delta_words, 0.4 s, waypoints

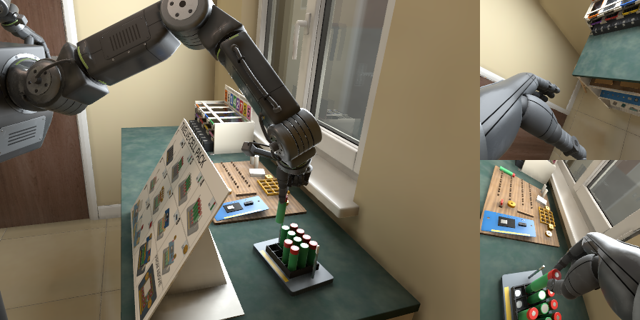R 113 331 629, -2 100 7, 32 -6 95, 6, tips 12 25 104, 13 51 106, 6 37 55, -8 35 49, -18 35 44. L -675 152 1159, 0 100 0, -28 0 -96, 81, tips 13 10 103, 18 -89 104, 3 -90 105, -11 -90 102, -24 -88 86. Base. Camera 500, 2 38 93, 100 -6 0

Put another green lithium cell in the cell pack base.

R right 7 down 1 near 14 cw 1 tipright 1 close 6t500507498i501492498m500500501r500500500l500500500 L away 1 tipaway 0 B500500500
